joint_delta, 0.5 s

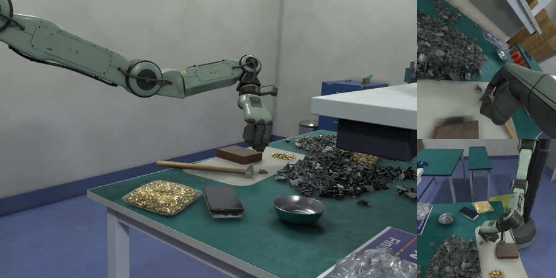R joints -23 61 39 -38 -111 89, 758 159 58, -11 -2 -99, 20 -98 0, 0, tips 22 44 128, 24 69 130, 8 52 89, -14 49 79. Torso joints 458. Camera 554 -1070 370, 5 97 -22, 100 -4 4

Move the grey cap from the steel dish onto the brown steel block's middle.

R533511440518533558500t500500500i500500500m500500501r500500500
